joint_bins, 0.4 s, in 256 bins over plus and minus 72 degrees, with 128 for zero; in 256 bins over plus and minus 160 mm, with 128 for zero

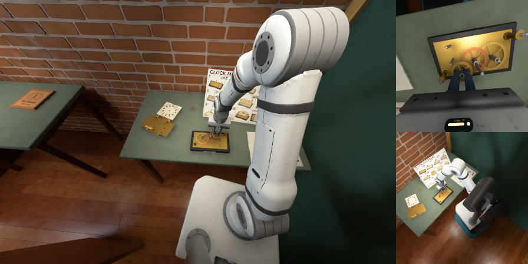R joints -26 25 127 0 29 18, 426 176 73, -1 -1 -100, -12 99 0, 12. Torso joints 469. Base. Camera -8 169 708, 53 15 -83, 27 -96 0

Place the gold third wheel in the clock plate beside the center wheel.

128 130 128 128 126 128 69 128 128 128 128
